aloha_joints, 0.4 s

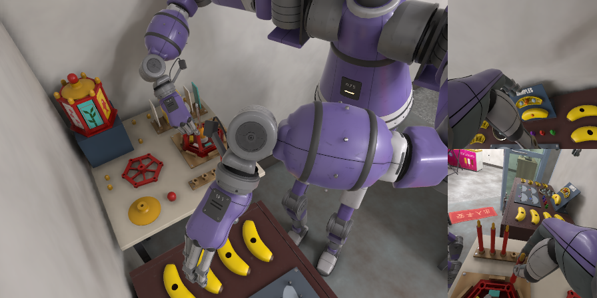R joints 103 95 -112 105 131 -55 -61, 295 -354 937, -27 21 -94, 60 80 0, 1, tips 15 34 124, 16 56 125, 7 45 63, -10 43 56. L joints 111 16 -84 80 -123 81 -115, 605 -7 1113, 0 0 -100, -100 0 0, 96, tips 15 12 123, 21 -106 124, 4 -106 125, -13 -107 122. Torso joints 487. Base. Camera 759 192 1632, -48 -46 -75, -61 79 -8
[1.929, 0.285, -1.460, 1.405, -2.138, 1.411, -2.008, 1.00, 0.015, 0.012, 0.123, 0.021, -0.106, 0.124, 0.004, -0.106, 0.125, -0.013, -0.107, 0.122, 1.797, 1.665, -1.956, 1.829, 2.280, -0.956, -1.061, 0.01, 0.015, 0.034, 0.124, 0.016, 0.056, 0.125, 0.007, 0.045, 0.063, -0.010, 0.043, 0.056, 0.487, 0.000, 0.000, 0.000]

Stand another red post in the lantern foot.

[1.929, 0.285, -1.460, 1.405, -2.138, 1.412, -2.007, 1.00, 0.015, 0.012, 0.123, 0.021, -0.106, 0.124, 0.004, -0.106, 0.125, -0.013, -0.107, 0.122, 1.784, 1.687, -1.965, 1.821, 2.291, -0.961, -1.103, 0.00, 0.017, 0.045, 0.121, 0.018, 0.046, 0.121, 0.007, 0.044, 0.063, -0.010, 0.043, 0.056, 0.487, 0.000, 0.000, 0.000]
